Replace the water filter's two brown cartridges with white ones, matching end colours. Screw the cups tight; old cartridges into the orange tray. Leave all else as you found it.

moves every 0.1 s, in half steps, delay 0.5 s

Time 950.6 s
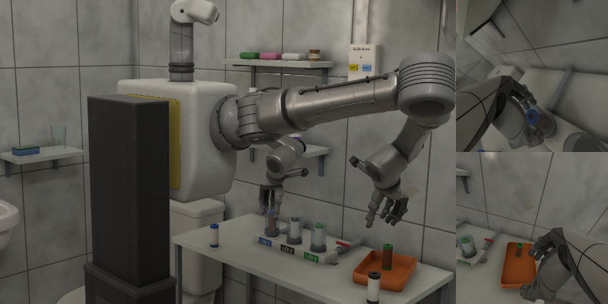C511 R604616612479592532579497561058t513514634i525588635m506588635r489588632e593519511 L543643712500600500513500401055t513485634i526414636m506413636r489420632e491550733

L496496500498612499500
L496498500498612499500
L497500501498610499500e518440482
L499496502498594499500
L501494503496572498500
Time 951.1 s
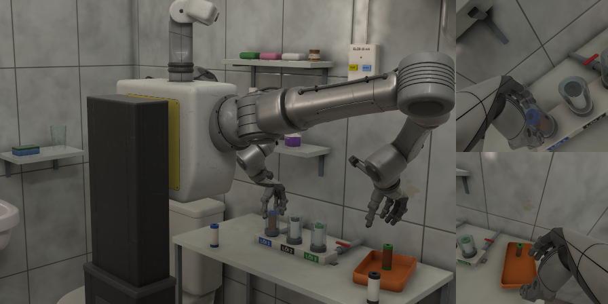C511 R604616612479592532579497561058t513514634i525588635m506588635r489588632e593519511 L543643712499600500421500438057t513486634i525413636m506413636r489413632e478536741

L498496504498542499500
hold
hold
hold
Lt501497500i500502500m500503500r500502500
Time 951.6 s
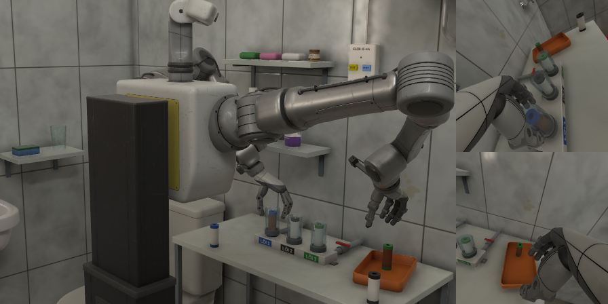C511 R604616612479592532579497561058t513514634i525588635m506588635r489588632e593519511 L543643712500600501404500528057t513486634i525413636m506413636r489413632e477520738

Lt501493500i500505500m500506500r500505500
L498498499500498500500t502490500i500509500m500509500r500509500
Lt501495500i500510500m500506500r500505500
Lt500501500i500506500m500506500r500505500
L498498499500494500500t500495499i500502499m500502499r500505500
